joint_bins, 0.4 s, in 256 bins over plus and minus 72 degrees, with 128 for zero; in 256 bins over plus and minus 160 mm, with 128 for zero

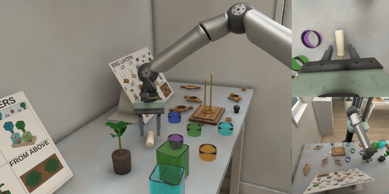R joints 36 60 49 87 -33 57 -96, 603 -5 35, -10 24 -97, 92 40 0, 50. Torso joints 466. Base. Camera 209 742 489, 45 -83 -34, -89 -46 -6

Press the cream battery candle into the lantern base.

127 131 126 127 127 126 128 117 128 128 128 128
